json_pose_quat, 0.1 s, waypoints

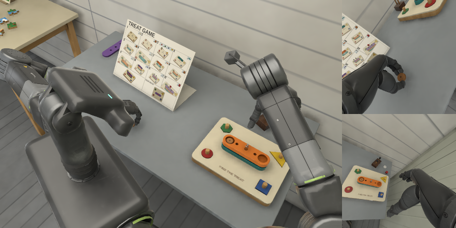R 454 -112 459, 0 0 -100, 100 0 0, 96, tips 15 -12 123, 21 106 124, 4 106 125, -13 107 122, -28 104 102. L 287 381 44, 0 0 -100, -98 21 0, 22, tips 15 -28 124, 24 -65 125, 7 -65 125, -10 -41 61, -21 -40 55. Base. Camera -32 -346 1010, 39 52 -76, 81 -59 1
{"right": {"position": [0.454, -0.112, 0.459], "rotation": [0.000, -0.707, -0.707, -0.001], "gripper": 0.096, "thumb": [0.015, -0.012, 0.123], "index": [0.021, 0.106, 0.124], "middle": [0.004, 0.106, 0.125], "ring": [-0.013, 0.107, 0.122], "little": [-0.028, 0.104, 0.102]}, "left": {"position": [0.287, 0.381, 0.044], "rotation": [0.001, -0.629, 0.778, 0.000], "gripper": 0.022, "thumb": [0.015, -0.028, 0.124], "index": [0.024, -0.065, 0.125], "middle": [0.007, -0.065, 0.125], "ring": [-0.010, -0.041, 0.061], "little": [-0.021, -0.040, 0.055]}, "base": [0.000, 0.000, 0.000]}

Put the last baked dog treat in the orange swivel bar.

{"right": {"position": [0.455, -0.111, 0.459], "rotation": [0.000, -0.707, -0.707, 0.001]}, "left": {"position": [0.301, 0.356, 0.057], "rotation": [0.001, -0.631, 0.775, 0.000], "gripper": 0.007, "thumb": [0.015, -0.032, 0.124], "index": [0.023, -0.063, 0.125], "middle": [0.007, -0.063, 0.124], "ring": [-0.010, -0.041, 0.060], "little": [-0.021, -0.040, 0.056]}}
